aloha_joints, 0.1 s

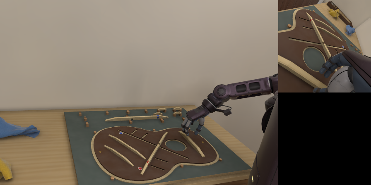R joints 66 106 -91 112 120 -36 -53, 327 -399 58, 3 1 -100, 79 62 3, 29, tips 13 19 104, 20 60 105, 6 61 105, -8 34 55, -18 34 49. Torso joints 708. Base. Camera 206 566 558, 34 -87 -35, -91 -40 13
[1.160, 1.859, -1.586, 1.962, 2.088, -0.623, -0.933, 0.36, 0.013, 0.019, 0.104, 0.020, 0.060, 0.105, 0.006, 0.061, 0.105, -0.008, 0.034, 0.055, -0.018, 0.034, 0.049, 0.708, 0.000, 0.000, 0.000]

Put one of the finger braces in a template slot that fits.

[1.137, 1.852, -1.538, 1.890, 2.049, -0.596, -0.786, 0.36, 0.013, 0.018, 0.104, 0.020, 0.060, 0.105, 0.006, 0.060, 0.105, -0.008, 0.034, 0.055, -0.018, 0.033, 0.050, 0.708, 0.000, 0.000, 0.000]
